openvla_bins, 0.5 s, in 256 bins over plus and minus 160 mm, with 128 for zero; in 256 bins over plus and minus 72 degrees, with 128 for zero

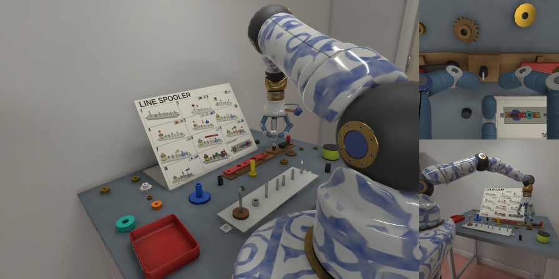R 247 -5 881, 7 94 34, -98 13 -15, 25, tips 0 -21 133, 18 10 133, -18 10 132. Base. Camera 1185, -8 -94 -35

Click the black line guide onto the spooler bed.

131 132 135 128 128 128 46 128 128 128 128 128 128 128 128 128 128 128 128
